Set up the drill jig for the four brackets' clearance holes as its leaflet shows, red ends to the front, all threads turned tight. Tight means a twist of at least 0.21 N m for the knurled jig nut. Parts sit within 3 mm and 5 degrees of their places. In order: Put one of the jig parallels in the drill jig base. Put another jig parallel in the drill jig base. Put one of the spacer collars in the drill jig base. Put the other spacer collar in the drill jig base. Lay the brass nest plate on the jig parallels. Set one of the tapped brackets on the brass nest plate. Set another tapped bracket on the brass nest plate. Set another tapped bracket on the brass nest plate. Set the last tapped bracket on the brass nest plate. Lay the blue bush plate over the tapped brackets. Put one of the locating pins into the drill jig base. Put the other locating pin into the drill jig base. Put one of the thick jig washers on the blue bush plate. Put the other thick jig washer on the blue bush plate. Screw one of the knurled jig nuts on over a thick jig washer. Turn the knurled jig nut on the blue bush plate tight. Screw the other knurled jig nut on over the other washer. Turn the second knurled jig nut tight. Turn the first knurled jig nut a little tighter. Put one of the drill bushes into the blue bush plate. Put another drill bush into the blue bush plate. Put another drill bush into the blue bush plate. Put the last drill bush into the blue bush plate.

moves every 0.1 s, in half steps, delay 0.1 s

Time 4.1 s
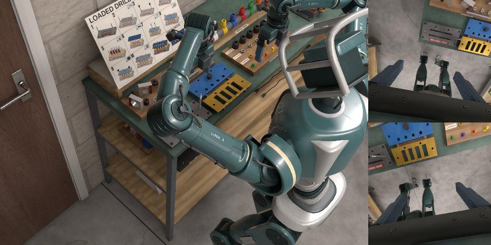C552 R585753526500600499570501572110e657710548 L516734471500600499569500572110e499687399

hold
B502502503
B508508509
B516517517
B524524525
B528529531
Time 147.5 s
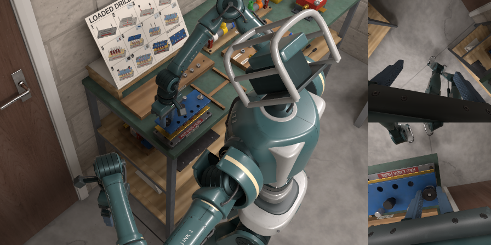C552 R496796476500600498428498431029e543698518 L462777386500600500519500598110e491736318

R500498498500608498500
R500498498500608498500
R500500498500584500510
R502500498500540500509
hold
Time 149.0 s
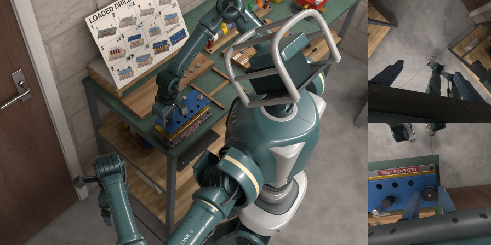C552 R497796476500600498449498414037e544701521 L462777385500600500519500598110e491736318

R500500500502392500500e501518512
R500500500502390502500
R500502500500390502500
R500500500500392500500
R500500500500390500500e501518510
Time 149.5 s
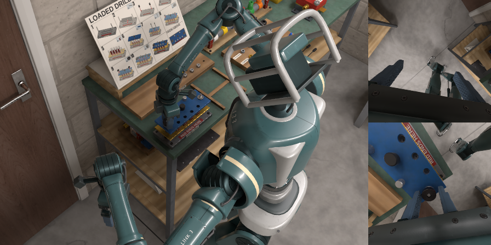C552 R497796476500600498549499413037e544707525 L462777385500600500519500598110e491736318

R500500500500390500500
R500500500500390502500
R500500500500392502500
R500502500500390500500e501512506
R500500500500390500500
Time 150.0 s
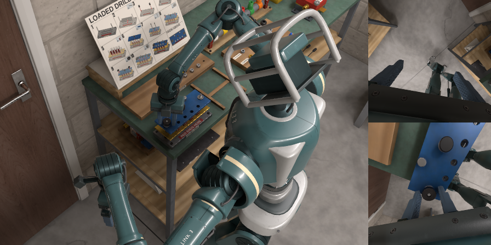C552 R497796476500600498600500498037e545712528 L462777386500600500519500598110e491736318

R500500500500390500500
R500500500500390500500
R500500500500392502500e502508504
R500500500500392502500
R500500500500390502500
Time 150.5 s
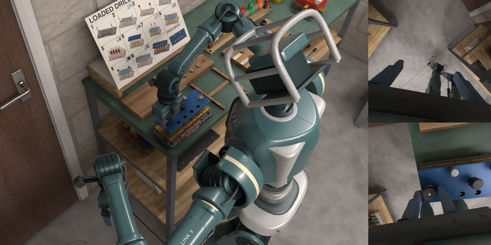C552 R497796476500600498552502585037e545716530 L462777386500600500519500598110e491736318

R500502500500390500500
R500500500502390500500
R500500500502414502500e500500500
R500500500500460500500
R500500500500490500500
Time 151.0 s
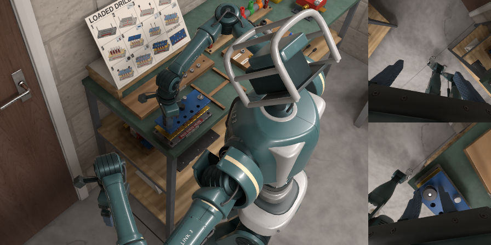C552 R497796476500600498459501591037e545719531 L462777386500600500519500598110e491736318

hold
R500500500500500500487
hold
hold
hold
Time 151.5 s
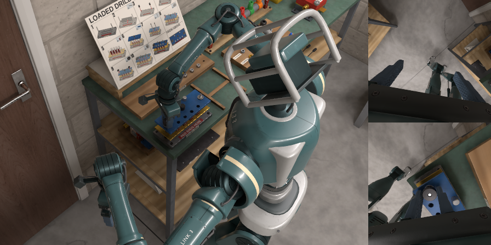C552 R497796476500600498455501589029e545719531 L462777386500600500519500598110e491736318

R500500498500526500500
R500500498500570500500
R500500498498600500500
R500500498498608498500
R500500498500610498500e497488494
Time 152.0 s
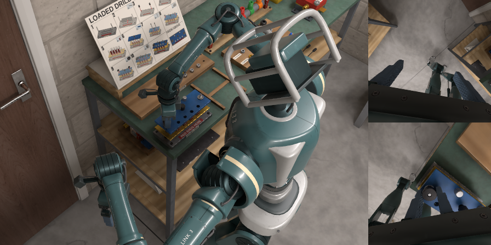C552 R497796476500600498498502600029e545718530 L462777386500600500519500598110e491736318

R500500500500610500500
R500500500500608500500e500484496
R500500500498608500500
R502500500498610500500
R502500500500610498500e499482492
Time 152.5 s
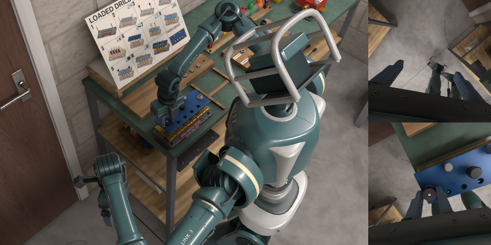C552 R497796476500600498585501553029e545714529 L462777385500600500519500598110e491736318

R502500500500610498500
R502500500500610498500
R502500500500610498500
R502500500500610498500e497478488
R502500500500610498500
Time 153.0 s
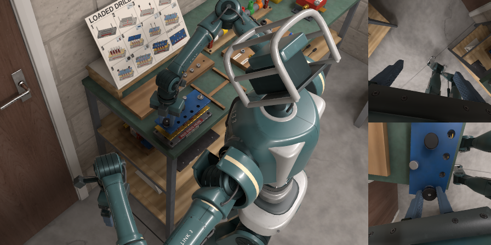C552 R496796476500600498588499453029e544711527 L462777386500600500519500598110e491736318

R502500500500608498500
R502500498500610498500
R502500498500610498500e498476484
R502500498498612500500
R502500498500610500500
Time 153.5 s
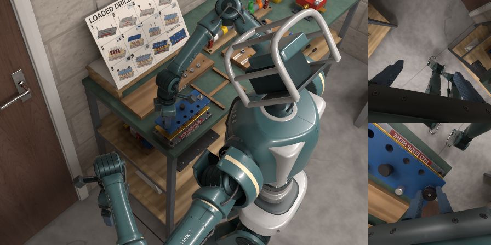C552 R496796476500600498504498400028e544705523 L462777386500600500519500598110e491736318

R502500498498610498500
R502500498498610498500e496472476
R502500498500610498500
R502500498500610498500
R502500498498584498500
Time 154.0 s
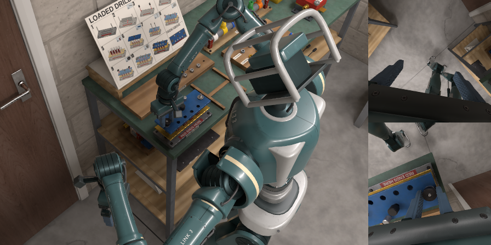C552 R496796476500600498416499446028e543697518 L462777386500600500519500598110e491736318

R502500498500540498500
hold
R502500498500500500500
hold
hold
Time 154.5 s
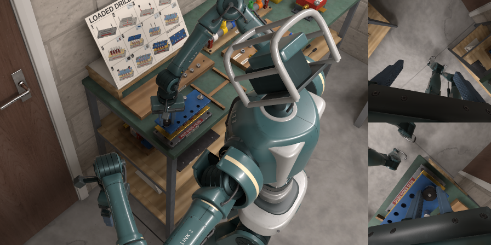C552 R497796476500600498402499482028e543695515 L462777386500600500519500598110e491736318

R502500498498544498500
R500500498498584498510
R500500498500562500500
R500500498500522500500
hold
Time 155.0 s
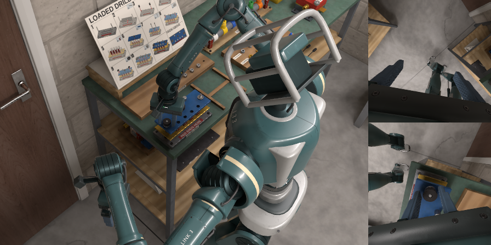C552 R497796476499600498403500523038e543692512 L462777385500600500519500598110e491736318

R500500502500492500500
R500500500500454500500
R502500500500412500500
R500500500500394500500
R500500500502390502500
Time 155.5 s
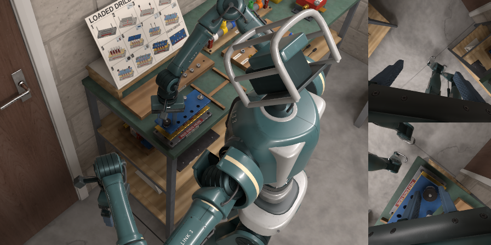C552 R497796476500600498402500479038e543695515 L462777385500600500519500598110e491736318

R500500500502390502500
R500500500500390502500
R500500500500392500500
R500500500500390500500e502522516
R500500500500390502500
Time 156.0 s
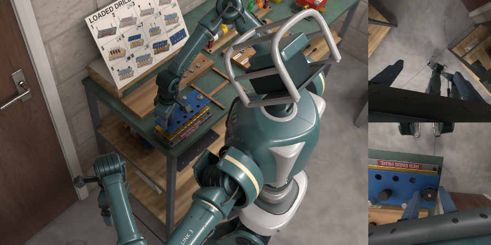C552 R497796476500600498469498405038e544702522 L462777386500600500519500598110e491736318

R500500500500390502500
R500500500500390500500
R500500502500392500500e501518510
R500500500500392502500
R500500498500390502500
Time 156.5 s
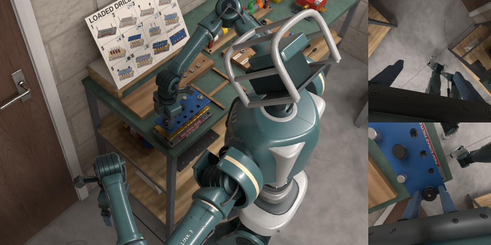C552 R497796476500600498566498425038e544708526 L462777386500600500519500598110e491736318

R500502500500390500500
R500500502500390500500e499514506
R500500500500390502500
R500500500500390502500
R500502500500390500500
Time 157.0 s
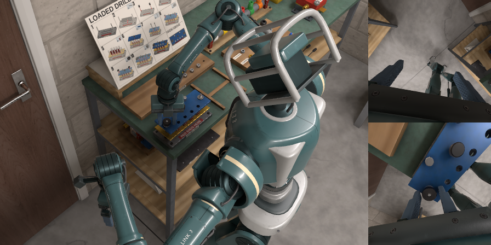C552 R497796476500600498598501519038e544713528 L462777385500600500519500598110e491736318

R500500500500390502500e502510504
R500500500500390502500
R500500500502390500500
R500500500502390500500
R500500500500390500500
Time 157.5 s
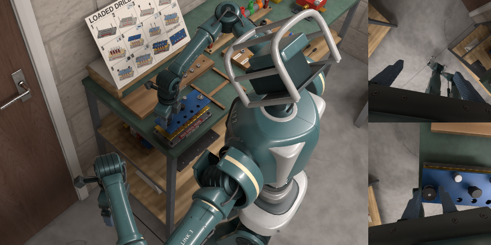C552 R497796476500600499533501594038e545717530 L462777386500600500519500598110e491736318

R500500500500390500500e502508504
R500500500500398502500
R500500500500436502500
R500500500500476500500
hold
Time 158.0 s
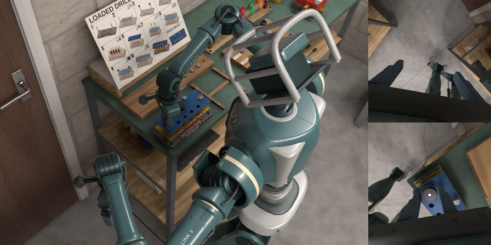C552 R497796476499600498456501590038e545720531 L462777386500600500519500598110e491736318

R500500498500500500486
hold
hold
hold
R500500498500508500500
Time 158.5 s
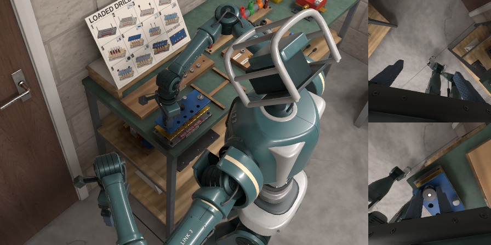C552 R497796476500600498455501589029e545720531 L462777386500600500519500598110e491736318

R500500498500546498500
R500500498498588498500e498488496
R500500498498608500500
R500500498500610500500
R500500500500610498500
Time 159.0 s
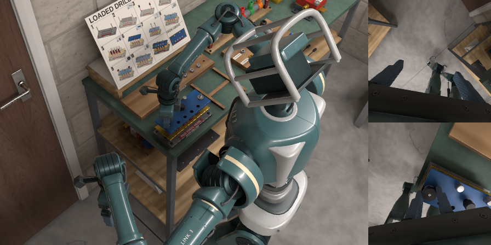C552 R497796476500600498518502598029e545718530 L462777386500600500519500598110e491736318

R502500500498610500500e500486496
R500500500500610500500
R500500500500610498500
R500500500500610498500
R500500500500610500500e499482492
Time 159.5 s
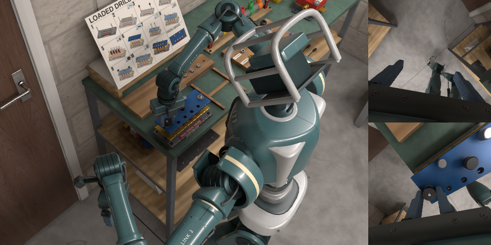C552 R497796476500600498594500534028e544715529 L462777385500600500519500598110e491736318

R502500500500610500500
R502500500500610498500
R502500500500610498500
R502500500500610498500e499478490
R502500500500610498500
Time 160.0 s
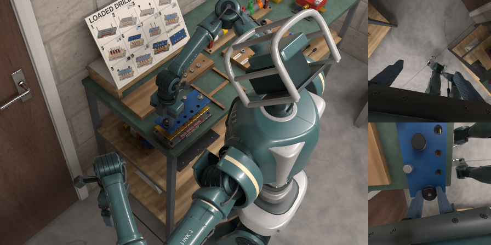C552 R496796476499600498577499436028e544711527 L462777386500600500519500598110e491736318

R504500500500610498500
R504500500498610498500
R504500498498610498500e498476484
R504500498498610498500
R504500498498610498500
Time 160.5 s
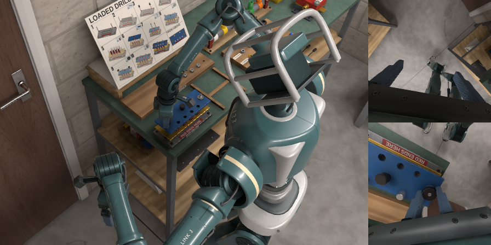C552 R496796476499600498484498401028e544705524 L462777386500600500519500598110e491736318

R504500498498610498500
R504500496498610498500
R502500496498610498500e497472474
R502500496498610498500
R502500496498610498500
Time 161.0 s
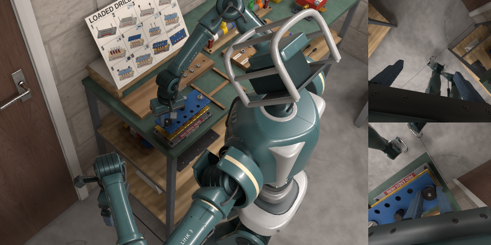C552 R496797477499600498407499464028e543698518 L462777386500600500519500598110e491736318

R502500496498602498510
R502500496500562498500
R500500496500522498500
hold
R500500500500492500500
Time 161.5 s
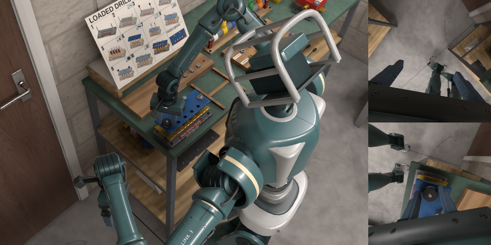C552 R497797476500600498403500523038e543693512 L462777385500600500519500598110e491736318

R500500500500454500500
R500500500500412500500
R500500500500394502500
R500500502500392502500
R500500500500390500500
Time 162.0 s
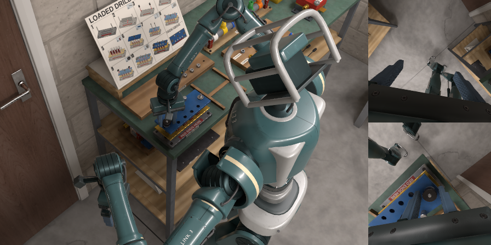C552 R497796476500600498408499460038e543697517 L462777386500600500519500598110e491736318

R500500500500388500500
R500500500500390502500e502522518
R500502500500390502500
R500502500500390502500
R500500500500390500500
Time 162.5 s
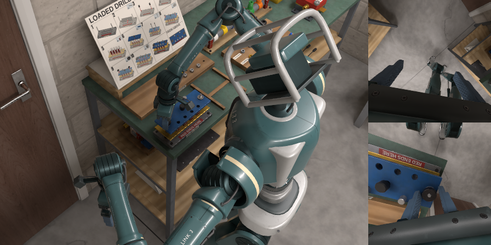C552 R497797476500600498489498401038e544704523 L462777385500600500519500598110e491736318

R500500500500390500500
R500500500500390502500e503514510
R500500500500390502500
R500500500500390502500
R500500500500390500500
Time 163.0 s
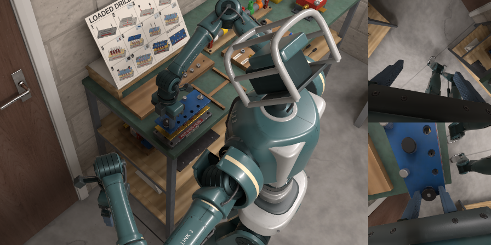C552 R497797476500600498580499440038e544710527 L462777385500600500519500598110e491736318

R502500500500390500500
R500500500500392502500e502510504
R500502500500390502500
R500500500500390502500
R500500500500398500500
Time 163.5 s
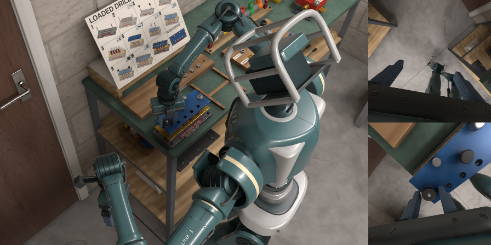C552 R497797476500600498592501539038e545714529 L462777385500600500519500598110e491736318

R500500500502436500500
hold
R500500500500496500500
hold
hold
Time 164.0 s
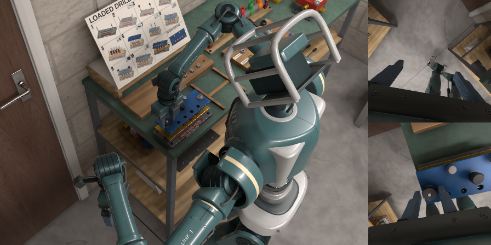C552 R497797476500600498570501571038e545717530 L462777385500600500519500598110e491736318

R500500500500456500500e500500500
R500500500500408500500
R500500500500392502500
R500500500500390502500
R502500500500390500500e500506502
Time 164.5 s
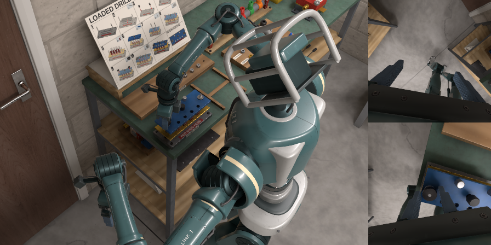C552 R497797476500600498513502599038e545718530 L462777386500600500519500598110e491736318

R500500500500398500500
R500500500500436500500
R500502500500478500500
hold
R500500500500500500486
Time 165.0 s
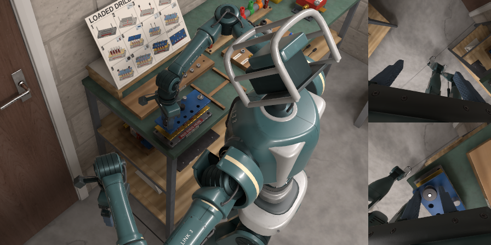C552 R497797476500600498455502589038e545720531 L462777386500600500519500598110e491736318

hold
hold
hold
R500500498500508500500
R500500498500548500500
